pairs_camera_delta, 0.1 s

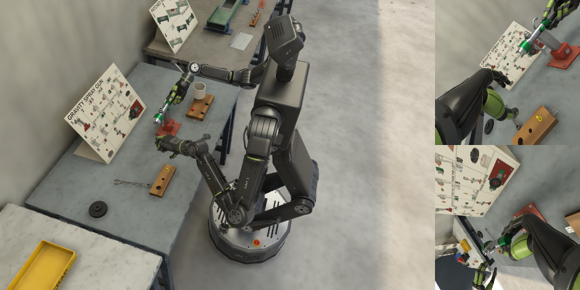R -244 -210 1595, -32 73 -61, -47 44 77, 17, tips 13 30 124, 25 61 125, 5 62 125, -10 43 56, -22 41 51. L -228 24 1416, -46 47 76, 69 73 -3, 61, tips 15 -9 124, 24 -85 126, 7 -85 125, -10 -40 66, -21 -39 60. Base. Camera 2042, 6 -64 -77

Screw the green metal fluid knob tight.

R: position x=+0 y=+0 z=+0 rotation rx=-0.1 ry=+0.2 rz=-0.2 grip=+2 thumb thumb_x=+0 thumb_y=-1 thumb_z=+0 index index_x=+0 index_y=+1 index_z=+0 middle middle_x=+0 middle_y=+1 middle_z=+0 ring ring_x=+0 ring_y=-1 ring_z=+0 little little_x=+0 little_y=+0 little_z=+0 | L: position x=+0 y=+4 z=+3 rotation rx=-1.1 ry=+2.5 rz=-0.4 grip=-7 thumb thumb_x=+0 thumb_y=-5 thumb_z=+0 index index_x=+0 index_y=+3 index_z=+0 middle middle_x=+0 middle_y=+3 middle_z=+0 ring ring_x=+0 ring_y=+0 ring_z=+0 little little_x=+0 little_y=+0 little_z=+0 | base forward=+0 left=+0 turn_left=+0.0
